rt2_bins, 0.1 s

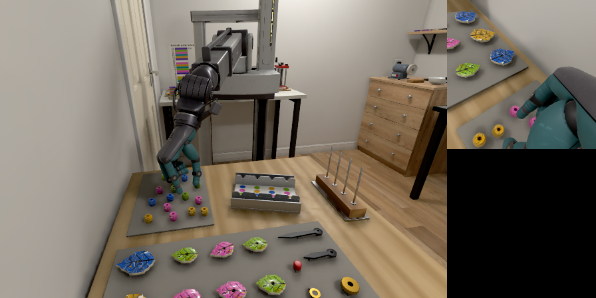R 780 -116 76, 17 29 -94, 62 -77 -12, 12, tips 15 25 122, 15 69 123, 6 36 86, -8 31 78, -18 32 70. Camera 1247 -14 372, -92 -3 -40, -2 100 -2

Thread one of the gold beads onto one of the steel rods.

0 133 114 124 128 119 130 221 128 128 128 128 128 128 128 128 128 128 128 128 128 128 128
